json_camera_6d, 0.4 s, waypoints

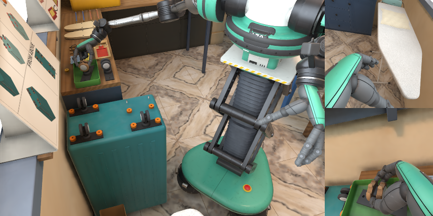R -385 -214 1268, 3 100 -8, -100 3 -2, 35, tips 15 21 124, 24 73 125, 6 69 125, -10 43 56, -22 42 51. L 268 73 588, -66 68 32, -51 -71 48, 96, tips 15 12 123, 21 -106 124, 4 -106 125, -13 -107 122, -28 -104 102. Base. Camera 1568, -2 -73 -68
{"right": {"position": [-0.385, -0.214, 1.268], "rotation": [0.013, -0.078, -0.997, -0.999, 0.034, -0.015], "gripper": 0.035, "thumb": [0.015, 0.021, 0.124], "index": [0.024, 0.073, 0.125], "middle": [0.006, 0.069, 0.125], "ring": [-0.010, 0.043, 0.056], "little": [-0.022, 0.042, 0.051]}, "left": {"position": [0.268, 0.073, 0.588], "rotation": [-0.553, -0.153, -0.819, -0.511, -0.714, 0.478], "gripper": 0.096, "thumb": [0.015, 0.012, 0.123], "index": [0.021, -0.106, 0.124], "middle": [0.004, -0.106, 0.125], "ring": [-0.013, -0.107, 0.122], "little": [-0.028, -0.104, 0.102]}, "base": [0.000, 0.000, 0.000]}

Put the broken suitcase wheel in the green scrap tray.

{"right": {"position": [-0.385, -0.208, 1.274], "rotation": [0.013, -0.077, -0.997, -0.999, 0.034, -0.015], "gripper": 0.020, "thumb": [0.018, 0.046, 0.117], "index": [0.022, 0.057, 0.121], "middle": [0.006, 0.056, 0.120], "ring": [-0.010, 0.043, 0.056], "little": [-0.021, 0.041, 0.051]}, "left": {"position": [0.269, 0.073, 0.588], "rotation": [-0.552, -0.153, -0.819, -0.511, -0.715, 0.478], "gripper": 0.096, "thumb": [0.015, 0.012, 0.123], "index": [0.021, -0.106, 0.124], "middle": [0.004, -0.106, 0.125], "ring": [-0.013, -0.107, 0.122], "little": [-0.028, -0.104, 0.102]}, "base": [0.000, 0.000, 0.000]}
